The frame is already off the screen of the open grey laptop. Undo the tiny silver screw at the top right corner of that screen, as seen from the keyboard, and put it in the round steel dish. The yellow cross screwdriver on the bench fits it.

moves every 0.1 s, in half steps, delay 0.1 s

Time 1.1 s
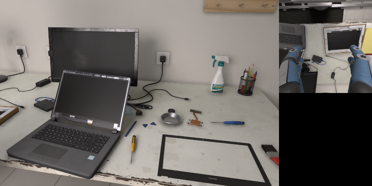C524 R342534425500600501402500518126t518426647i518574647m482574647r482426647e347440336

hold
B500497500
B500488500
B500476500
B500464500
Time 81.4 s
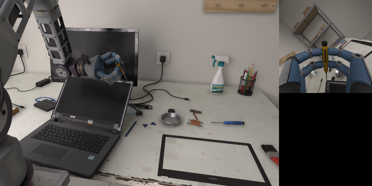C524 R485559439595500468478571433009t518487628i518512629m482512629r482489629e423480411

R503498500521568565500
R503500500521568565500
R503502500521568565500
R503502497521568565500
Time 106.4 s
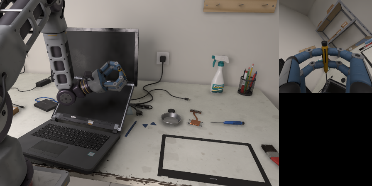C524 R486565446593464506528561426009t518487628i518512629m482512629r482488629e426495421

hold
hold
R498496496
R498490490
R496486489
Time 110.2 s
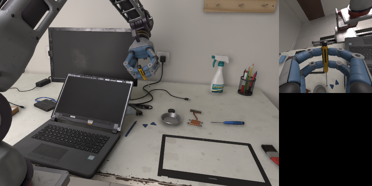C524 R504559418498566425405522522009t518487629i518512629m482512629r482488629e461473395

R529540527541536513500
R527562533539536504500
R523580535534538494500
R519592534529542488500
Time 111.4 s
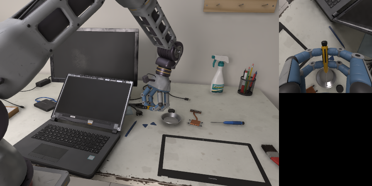C524 R514604435474595482442500582009t518487629i518512629m482512629r482488629e480484392

R500542500
R498522499
R500508500
hold
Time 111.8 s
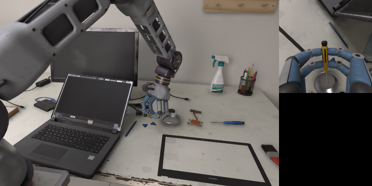C524 R514611435474595482443500582009t518487629i518512629m482512629r482488629e482489394

hold
R495512493505500494500
R488526487507500488500
R486530486507500488500
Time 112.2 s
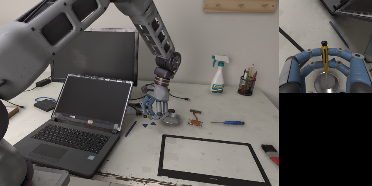C524 R514613434477596484443500582009t518487629i518512629m482512629r482488629e482488393

R489528488506500492500
R494522492505502494500
R495518493
R495516496
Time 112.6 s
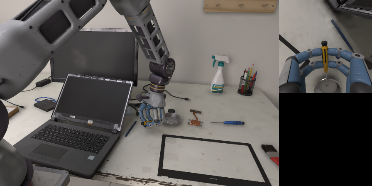C524 R512618432483598488443500582009t518487629i518512629m482512629r482488629e481486393

R497516497
R495510496
R492504494
R491500495
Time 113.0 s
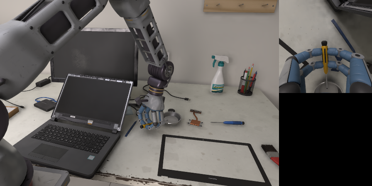C524 R511621431483598489443500582009t518486629i518512629m482511628r482488628e481487393

R491498495
R494498495
R495498496
R494500498t500507496i500489493m500489496r500512495
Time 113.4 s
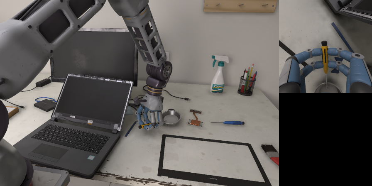C524 R509620430483598489443500582009t518486629i518512629m482511628r482488629e480486393

R493500496
R494500495
R494498495
R494498495
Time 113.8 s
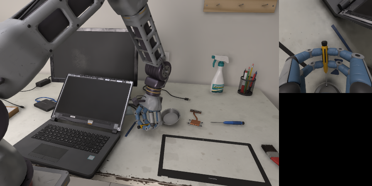C524 R508620429483598488443500582009t518487629i518512629m482511629r482488630e480485393

R495496496
R498486499499498502500
R502474501
R509466502496500505500
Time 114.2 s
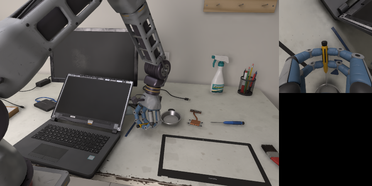C524 R507618428483598488443500582009t518487629i518512629m482511630r482488630e479483392

R517464501494500508500
R523460501493500512500
R524456499491500514500
R521462500493500512500
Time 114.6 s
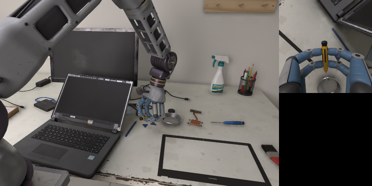C524 R511610429477596484443500582009t518487629i518512629m482511630r482488630e479482390

R514474502494500508500
R507486501496500505500t500507495m500489493r500513492
hold
hold
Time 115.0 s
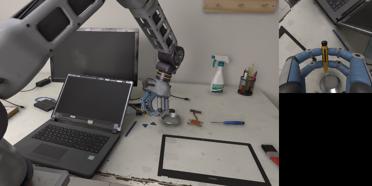C524 R513605429472594480443500582009t518487629i518512629m482511629r482488630e481484390

R500500500
R500500500500502500500
R498502499498510496500
R497502495496518492500
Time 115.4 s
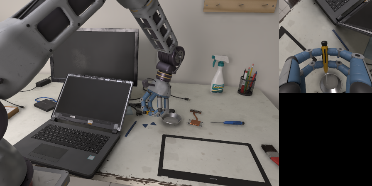C524 R513605429471594480444500583009t518487628i518512629m482511629r482488630e482484390

R494504492493530489500
R493504489493540486500
R489506485490550484500
R486504483490558481500
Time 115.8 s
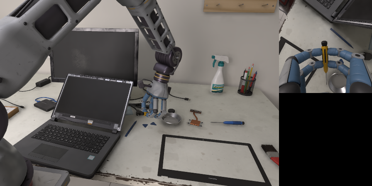C524 R512606427475595482466508594009t518487628i518512629m482511629r482488630e480481389

R483506483491562479500
R484506482493562481500
R484506482493564481500
R483504480493564484500
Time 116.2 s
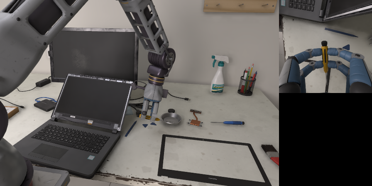C524 R509607423482597486512516598009t518487628i518512629m482511629r482488630e477476386

R481502479496564483500
R482504477496564483500
R481502479497564485500
R481502479499566486500
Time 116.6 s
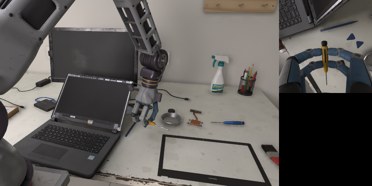C524 R505608419488599490557515580009t518487628i518512629m482511629r482488630e474472383

R480500478499566486500
R480502478500566487500
R480502478502566488500
R480504478502566488500
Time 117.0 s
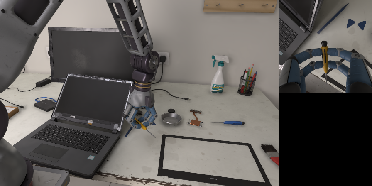C524 R501608414494600495590508544009t518487628i518512629m482511629r482488630e470467380

R478512479503564490500
R478524479505560491500
R484548484504544495500
R492564491503524497500
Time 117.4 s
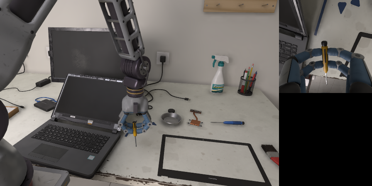C524 R497612410500600499600500500009t518487628i518512629m482511629r482488630e468465378

R497558495
R497540497500502500500
R500530500
R500526500
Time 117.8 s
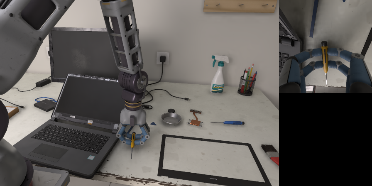C524 R496623409500600500600500494009t518487628i518512629m482511629r482488629e473472384

hold
R500504500
hold
hold
R500502500
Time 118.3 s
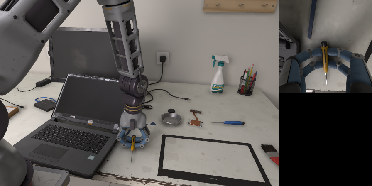C524 R496626409500600500600500494009t518487628i518512629m482511629r482488629e474474386

R500504500t500505497i500492496m500491496r500510494
R500504500t500502499i500497499m500497499r500504498
Rt500499500i500500501m500499500r500500501
Ri500501500m500501500r500499500
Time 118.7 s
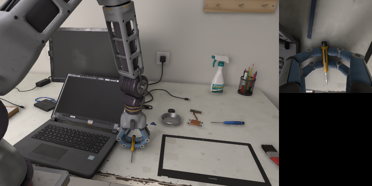C524 R496626409500600500600500494010t518486629i518512629m482512630r482488630e475474386

Rt500499500
Rt500499500i500501500m500501500
Rt500497500i500503500m500503500r500497500
Rt500493500i500508500m500508500r500492500
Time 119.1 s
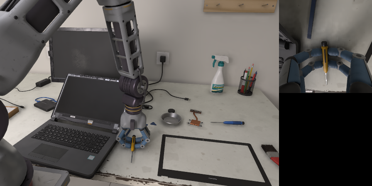C524 R496626409500600500600500494013t518484629i518514629m482514630r482486630e475475386

Rt500490501i500511500m500511500r500488500
Rt500494501i500509501r500491500
Rt500497501i500505501
Rt500500501m500502501r500499501
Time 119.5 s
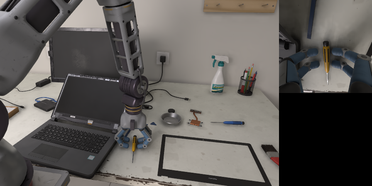C524 R496627409500600500600500494032t518476630i518523630m482524630r482476630e475475386

hold
hold
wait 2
R500478500
R500454500
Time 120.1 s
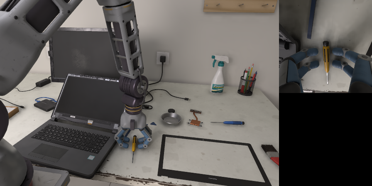C524 R496626409500600500600500494032t518476630i518524630m482525631r482475631e475475386

R500430500
R500418500
R500414500
R500422500
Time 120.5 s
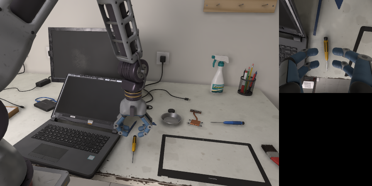C524 R496611409500600500600500494032t518476630i518524630m482525631r482476631e468465379

R500440500
R500460500
R500480500
hold
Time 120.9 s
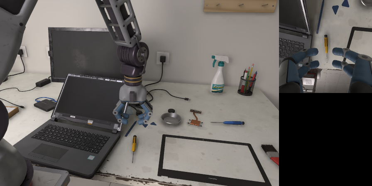C524 R496599409500600500600500494032t518476630i518524630m482525631r482476631e462458371

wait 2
Rt500498503i500502503m500502502r500498502
Rt500488510i500512511m500512510r500488510
Rt500470517i500530517m500530517r500470517
Rt500459513i500538514m500537514r500462514
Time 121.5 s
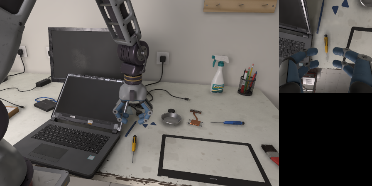C524 R496599409500600500600500494039t518472634i518528634m482528634r482472634e461457371

Rt500467506i500533506m500532506r500467506
Rt500478499i500523499m500522499r500478499
hold
Ri500506499m500506499r500494499
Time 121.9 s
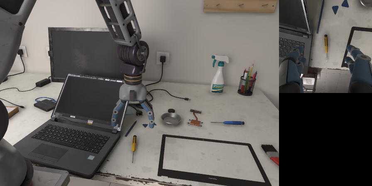C524 R496599409500600500600500494122t518430647i518568648m482568647r482432648e461457371

Rt500499500i500502500
hold
R502502501499498502500
R500508503496492507500
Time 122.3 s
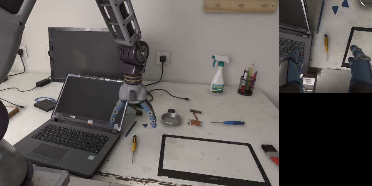C524 R496599409500600500600500494126t518426647i518574646m482574646r482426646e461457371

R500514503496484515500
R499516504495476519500
R498520509497470526500
R494522513500464534500
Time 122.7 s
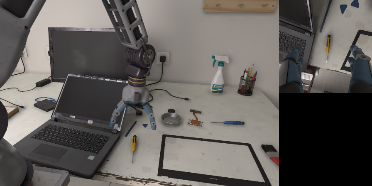C524 R496602410489599495599511507126t518426647i518574647m482574646r482426646e465460374

R493522518505462538500
R492518522509460539500
R491514526513462540500
R490512528519464540500
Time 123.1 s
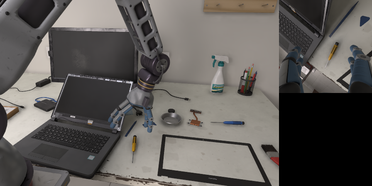C524 R493606413464593492586536535126t518426647i518574647m482574646r482426646e475470379

R491508529526466537500
R493506530532468537500
R497502531534470537500
R499500533537472534500
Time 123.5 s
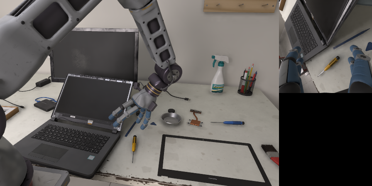C524 R491607420441581498562547562126t518426647i518574647m482574646r482426646e484480383

R500496531540474531500
R503496531542476530500
R506494531545480530500
R506492531546482529500
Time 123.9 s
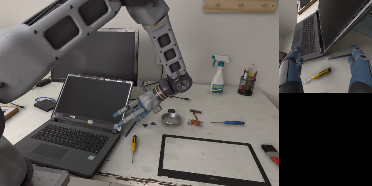C524 R491606427424565506538537585126t518426647i518574647m482574646r482426646e491490386

R510490529548484524500
R512490529550486521500
R513486524553488521500
R515486523553488521500
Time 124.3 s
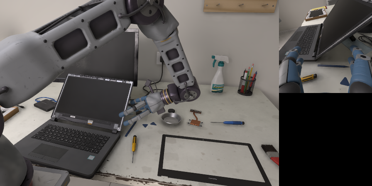C524 R492603434413546516523509597126t518426647i518574647m482574646r482426646e498500386

R519486521554490519500
R521486518557494516500
R521484515555496515500
R521486512554498514500
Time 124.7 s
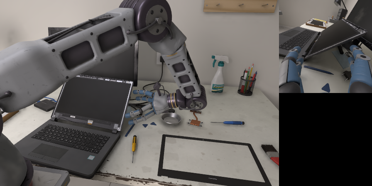C524 R496599438407526525517471594126t518426647i518574647m482574646r482426646e503511386

R519486511553500511500
R518486510553500511500
R505488509549500510500
R488492511538502508500
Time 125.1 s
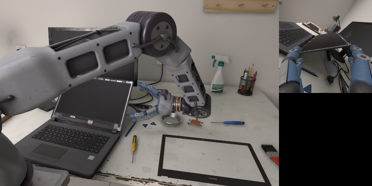C524 R500596441405507531520439577126t518426647i518574647m482574646r482426646e507520386

R473492514523502504500
R464498514
R464500512503500500500
R467500511503500500500
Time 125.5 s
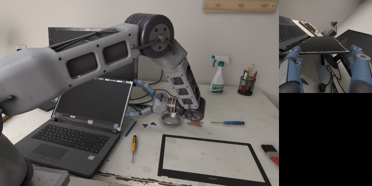C524 R494594443405501532522429567126t518426647i518574647m482574646r482426646e506521388

R477500509
R489500504
hold
hold
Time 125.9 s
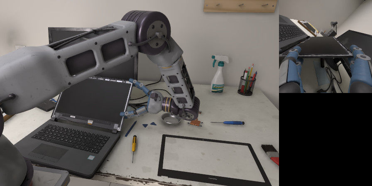C524 R490594445405500532522428566126t518426647i518574647m482574646r482426646e504519390

R501500498508500496500
R501500498518500494500
R500500500521500494500
R498498499519500493500
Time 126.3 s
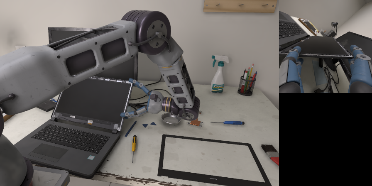C524 R490594445405500532520422560126t518426647i518574647m482574646r482426646e504519390

R498492493519500493500
R496488489521500494500
R495488488524500494500
R494490485526500491500t497497499
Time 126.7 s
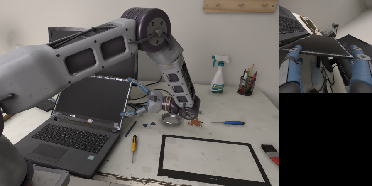C524 R490593444405500532517416552126t521428647i518574647m482575646r482426646e504518390

R495490488525502492500m500498501
R496492489524502494500t496496498
R495494491524500494500t495495498
R496494492522500495500m500498501
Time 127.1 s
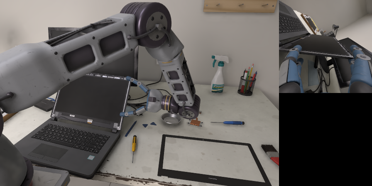C524 R489591441405501532514412544126t521428647i518574647m482575646r482426646e503514388

R497496495517500496500
R498500499511500496500t494496498
R500502500500500500500t494496498
R499502502492498504500t494496498
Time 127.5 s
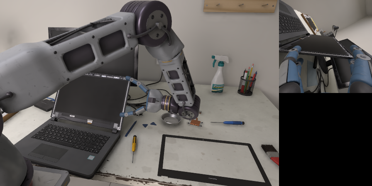C524 R489590440406500533515411543126t519426646i518574647m482574647r482426646e504513388

R499500502489498504500
R499500502486500504500
R500500500490500502500t498500500m500501500
Rt503502501
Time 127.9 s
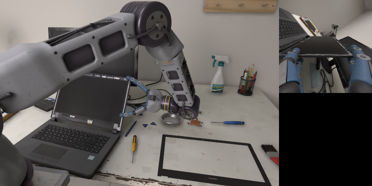C524 R489590441405500532518417553126t514423645i518574647m482573647r482426646e503514388

Rt504503502
hold
R504500498
R519500493
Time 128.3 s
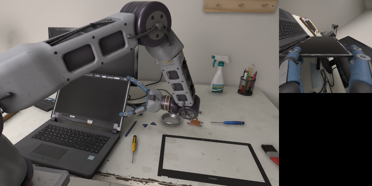C524 R489591441405500532518417553126t518426647i518574647m482574647r482426646e503514388

R536498486
R545490483499500502500
R548480483
R546462486497500500500
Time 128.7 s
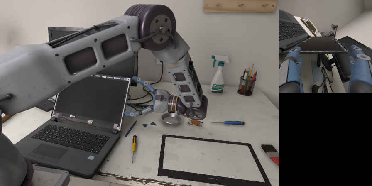C524 R497589438405500532518417553126t518426647i518574647m482574647r482426646e506516385

R541444485
R534438487
R529446490499500502500
R522458492
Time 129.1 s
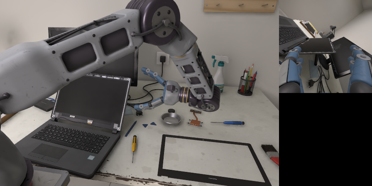C524 R505578435405501532518418554126t518426647i518574647m482574647r482426646e507511381

R515470494
R508484496
hold
hold
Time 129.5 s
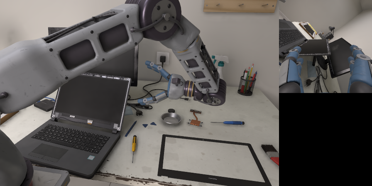C524 R508573434405500532518418555126t518426647i518574647m482574647r482426646e507508378

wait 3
R499502502
hold
R499500502
hold
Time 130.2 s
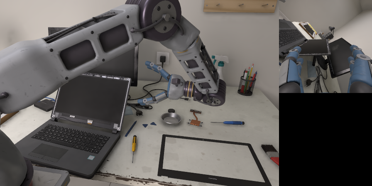C524 R507573434405500532519418555126t518426647i518574647m482574647r482426646e507508379

hold
hold
hold
hold
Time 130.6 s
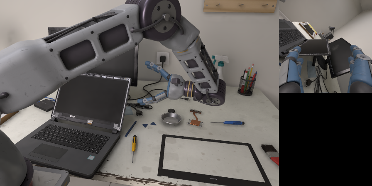C524 R507573434405500532519418555126t518426647i518574647m482574647r482426646e507508379

hold
hold
